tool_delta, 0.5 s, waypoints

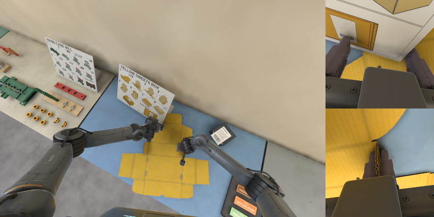R 136 927 63, 1 100 0, 100 -1 -9, 6. L -45 904 251, 16 84 52, 90 8 -42, 94. Base. Camera 944, 0 93 36, 100 0 0

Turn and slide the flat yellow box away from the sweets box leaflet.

R492507503500500501494 L502490505 B500500500
